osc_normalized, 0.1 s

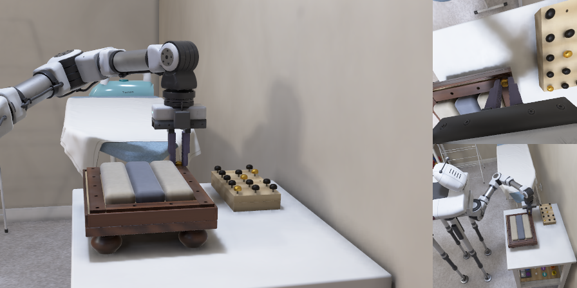R 674 -3 96, 0 0 -100, 100 1 0, 15. Base. Camera 464 -1185 384, 24 95 -20, 97 -24 2

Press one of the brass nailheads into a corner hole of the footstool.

[0.000, 0.000, 0.006, 0.000, 0.000, 0.000, 0.54, 0.000, 0.000, 0.000]
